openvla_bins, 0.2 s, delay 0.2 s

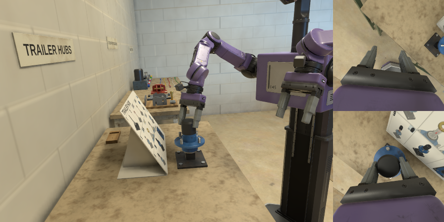R 89 51 913, -18 98 -3, -77 -12 62, 59. L 361 14 641, -29 96 2, -54 -19 82, 63. Base. Camera 461, -7 -96 -26

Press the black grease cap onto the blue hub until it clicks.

128 133 129 128 128 128 128 128 128 128 128 128 128 170 128 128 128
